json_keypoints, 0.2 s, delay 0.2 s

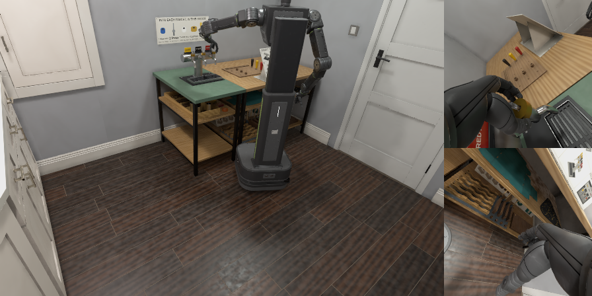R 164 -299 660, -7 -19 -98, 99 13 -10, 81, tips 13 -10 103, 18 89 104, 3 90 105, -11 90 102, -24 88 86. L 534 413 989, 0 -1 -100, -52 86 -1, 36, tips 12 -15 104, 20 -65 105, 4 -64 105, -8 -35 47, -18 -35 43. Base. Camera -1793 637 1515, 83 -12 -55, -12 -99 5
{"right": {"points": [172.2, -276.4, 777.6, 113.9, -305.4, 664.9, 213.1, -291.9, 655.1], "thumb": [12.7, -10.4, 103.3], "index": [17.7, 89.0, 104.2], "middle": [3.4, 89.7, 105.3], "ring": [-10.5, 90.0, 102.2], "little": [-23.6, 87.9, 85.7]}, "left": {"points": [534.0, 413.5, 1109.3, 519.7, 436.9, 989.2, 548.8, 388.7, 989.5], "thumb": [12.4, -15.3, 104.3], "index": [19.8, -64.6, 105.5], "middle": [4.2, -63.7, 105.3], "ring": [-7.9, -34.8, 47.2], "little": [-18.3, -35.5, 42.9]}, "base": [0.0, 0.0, 0.000]}

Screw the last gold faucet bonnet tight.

{"right": {"points": [172.2, -276.4, 777.5, 114.0, -305.4, 664.8, 213.3, -291.9, 655.0], "thumb": [12.5, -10.3, 103.3], "index": [17.8, 89.0, 104.3], "middle": [3.3, 89.6, 105.3], "ring": [-10.6, 89.9, 102.2], "little": [-23.7, 87.8, 85.8]}, "left": {"points": [534.6, 413.2, 1109.2, 509.6, 429.4, 989.3, 559.3, 398.5, 989.1], "thumb": [12.7, -13.6, 104.4], "index": [19.8, -65.2, 105.5], "middle": [5.2, -64.8, 105.3], "ring": [-7.9, -33.8, 52.2], "little": [-18.3, -33.5, 46.9]}}
